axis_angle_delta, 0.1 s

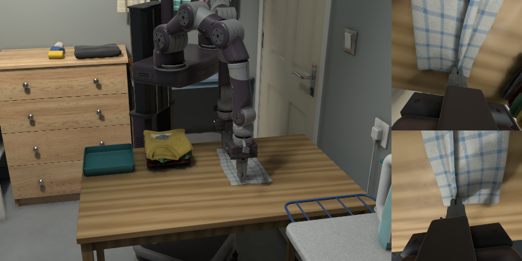R 405 -314 32, -1 0 -100, 78 62 -1, 2. L 256 -104 32, 0 0 -100, -78 -62 0, 2. Base. Camera 907 -1661 792, -42 82 -38, 89 45 -1

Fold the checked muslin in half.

right position: -0.4 -0.4 -0.4; gripper: 0.5
left position: -0.3 -0.3 -0.4; gripper: 0.6
base: 0.0 0.0 0.0
